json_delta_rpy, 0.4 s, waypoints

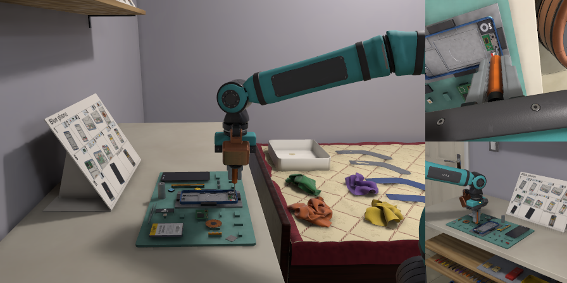R 558 -140 889, 0 0 -100, -100 -5 0, 15. Base. Camera 538 821 1274, 8 -95 -29, -100 -8 -1

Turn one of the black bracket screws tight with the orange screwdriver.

{"arm": {"position": {"x": -0.4, "y": 0.1, "z": 0.8}, "rotation": {"roll": -0.4, "pitch": 0.1, "yaw": 55.3}, "grip": 0.00}, "base": {"forward": 0.0, "left": -0.5, "turn_left": 0.0}}
